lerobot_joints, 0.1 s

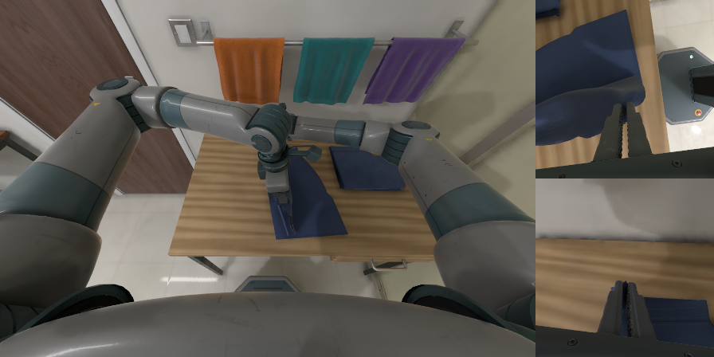R joints 73 21 -94 85 -143 54 84, 789 -11 894, 63 23 -74, 6 -97 -25, 8. L joints 85 15 -88 129 82 -85 23, 394 -46 1010, 0 -17 -99, -100 0 0, 8. Torso joints 768. Base. Head 0 54. Camera 130 -1 1483, 58 0 -82, 0 -100 0
{"right_j1.pos": 72.9, "right_j2.pos": 20.7, "right_j3.pos": -93.6, "right_j4.pos": 85.5, "right_j5.pos": -142.5, "right_j6.pos": 53.7, "right_j7.pos": 84.1, "right_grip.pos": 6, "left_j1.pos": 84.9, "left_j2.pos": 15.0, "left_j3.pos": -87.9, "left_j4.pos": 128.5, "left_j5.pos": 82.4, "left_j6.pos": -85.1, "left_j7.pos": 23.1, "left_grip.pos": 6, "t1.pos": 768.0, "forward.pos": 0.0, "left.pos": 0.0, "turn_left.pos": 0.0, "pan.pos": 0.1, "tilt.pos": 54.5}

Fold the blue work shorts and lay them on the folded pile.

{"right_j1.pos": 73.0, "right_j2.pos": 18.9, "right_j3.pos": -93.7, "right_j4.pos": 84.9, "right_j5.pos": -143.8, "right_j6.pos": 54.9, "right_j7.pos": 84.4, "right_grip.pos": 3, "left_j1.pos": 85.0, "left_j2.pos": 20.7, "left_j3.pos": -87.1, "left_j4.pos": 133.0, "left_j5.pos": 83.1, "left_j6.pos": -84.8, "left_j7.pos": 21.7, "left_grip.pos": 6, "t1.pos": 768.0, "forward.pos": -0.1, "left.pos": 0.0, "turn_left.pos": 0.0, "pan.pos": 0.1, "tilt.pos": 54.4}
